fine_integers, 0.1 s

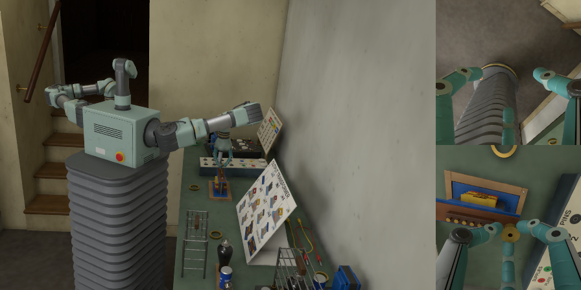R 466 -269 978, -1 0 -100, 98 21 -1, 22, tips 0 -17 146, 19 11 146, -16 9 146. L 399 401 1049, 1 0 -100, 100 0 1, 81, tips 0 48 146, 42 -25 146, -42 -24 147. Base. Camera -1159 -1000 1779, 84 39 -36, 45 -89 8
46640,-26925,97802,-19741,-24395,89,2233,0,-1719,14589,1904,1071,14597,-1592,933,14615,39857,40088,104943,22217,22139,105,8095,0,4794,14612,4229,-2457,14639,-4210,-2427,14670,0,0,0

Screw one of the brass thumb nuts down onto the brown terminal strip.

46644,-26945,96740,-19785,-24381,83,767,0,-1001,14273,926,575,14170,-533,341,14123,39842,40073,104956,22215,22137,101,8047,0,4780,14613,4202,-2435,14637,-4182,-2400,14667,0,5,3
